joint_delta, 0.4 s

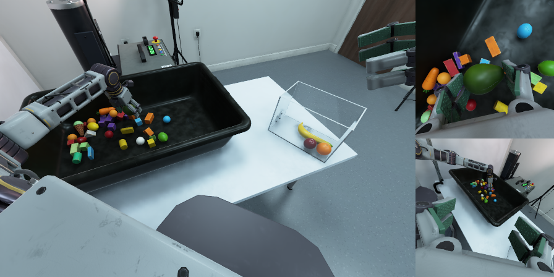R joints 60 38 -24 107 -70 89 -25, 510 -91 550, -1 85 -52, 100 -1 -4, 112. L joints 15 69 -14 81 64 -73 4, 565 664 133, 26 12 -96, 12 -99 -9, 78. Torso joints 172. Camera 96 34 705, 60 27 -75, 41 -91 0

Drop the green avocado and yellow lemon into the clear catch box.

R499500500501500499499500 L560472472573481454542490 T501
